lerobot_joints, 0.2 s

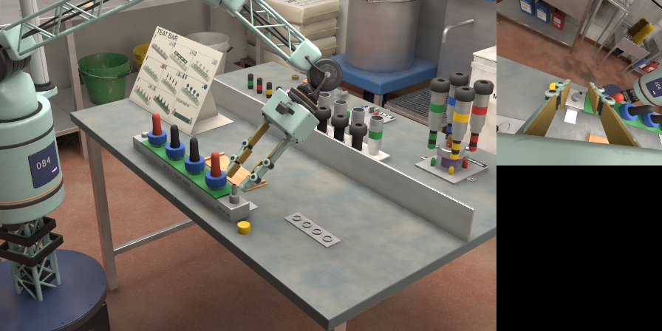R joints -7 60 68 -28 90 125, 847 -56 130, -47 -54 -70, -87 40 28, 48. Torso joints 124. Base. Camera 1461 -1376 939, -36 80 -47, 91 41 0
{"j1.pos": -7.3, "j2.pos": 59.8, "j3.pos": 67.9, "j4.pos": -28.2, "j5.pos": 89.5, "j6.pos": 125.0, "grip.pos": 27, "t1.pos": 123.6, "forward.pos": 0.0, "left.pos": 0.0, "turn_left.pos": 0.0}

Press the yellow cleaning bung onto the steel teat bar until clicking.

{"j1.pos": -2.6, "j2.pos": 54.1, "j3.pos": 73.6, "j4.pos": -20.3, "j5.pos": 76.8, "j6.pos": 108.3, "grip.pos": 27, "t1.pos": 123.4, "forward.pos": 0.1, "left.pos": -0.1, "turn_left.pos": 0.0}
